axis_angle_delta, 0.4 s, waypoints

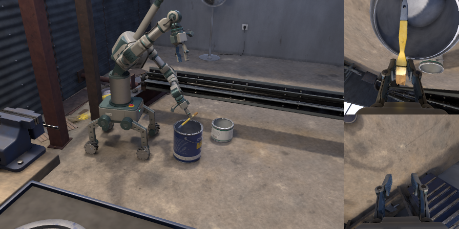R 576 -574 980, 26 -22 -94, 75 -57 34, 46. L 578 -75 361, 53 -6 -85, -33 90 -27, 26. Base. Camera 774 -2103 1485, -14 87 -48, 99 17 1

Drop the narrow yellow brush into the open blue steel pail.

right position: 0.0 0.0 0.0
left position: 0.1 -0.1 -6.6; rotation: -0.72 -0.49 -0.49 0.1; gripper: 0.0
base: 0.0 0.0 0.0
